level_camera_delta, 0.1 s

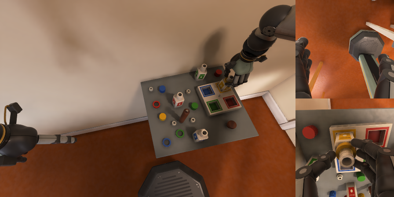R 356 595 362, 1 100 -3, 25 -3 -97, 38, tips 0 -26 145, 23 20 145, 0 30 147, -23 20 145. L -333 429 44, 0 100 0, 98 0 22, 126, tips 0 76 145, 23 -74 147, 0 -74 147, -23 -74 147. Base. Camera 707, -5 91 41, 100 6 0

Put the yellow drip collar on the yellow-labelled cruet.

R500499500500500500502t500498500i500503500m500502500r500503500 L500500500 B500500500
